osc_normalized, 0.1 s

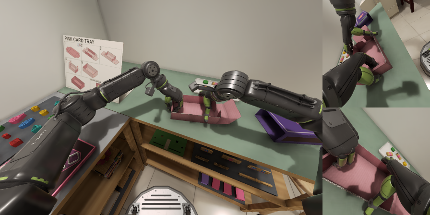R 465 -199 835, -2 2 -100, 99 -13 -2, 96, tips 14 -34 108, 21 127 109, 4 127 111, -13 125 109, -28 116 93. L 477 -61 818, 3 -1 -100, 14 99 -1, 8, tips 15 -33 125, 23 -57 124, 6 -56 123, -10 -43 53, -22 -41 51. Base. Head 0 45. Camera 100 -1 1205, 71 0 -71, 0 -100 0

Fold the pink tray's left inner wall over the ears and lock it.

[0.004, -0.002, 0.008, 0.004, 0.009, 0.000, -1.00, 0.000, 0.000, 0.000, 0.000, 0.000, 0.000, 0.000, 0.000, 0.000, 0.000, 0.000, 0.000, 0.000, 0.000, 0.000, 0.024, -0.026, 0.135, -0.013, -0.057, -0.012, 0.99, 0.000, 0.000, 0.000, 0.000, 0.000, 0.000, 0.000, 0.000, 0.000, 0.000, 0.000, 0.000, 0.000, 0.000, 0.000, 0.000, 0.000, 0.000, 0.000, 0.000]
